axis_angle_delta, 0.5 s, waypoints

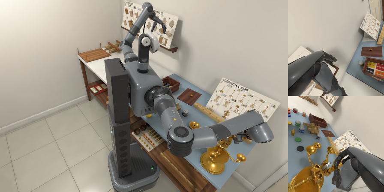R 407 -462 261, 2 3 -100, 57 82 3, 0, tips 17 35 107, 25 55 110, 6 45 64, -13 42 57. L 399 549 496, 0 0 -100, -98 20 0, 96, tips 17 13 122, 29 -106 123, 6 -107 125, -18 -107 121. Base. Camera -265 -772 966, 31 71 -63, 93 -36 5

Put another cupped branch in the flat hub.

right position: -0.2 0.1 -0.5; rotation: -0.57 0.51 0.65 0.3; thumb: 0.4 1.7 -1.0; index: -0.1 -1.9 -1.4; middle: 0.0 0.0 0.0; ring: 0.0 -0.1 0.0
left position: 0.0 0.0 0.0; rotation: 0.04 1.00 0.07 0.1; thumb: 0.0 0.0 0.0
base: 0.0 0.0 0.0
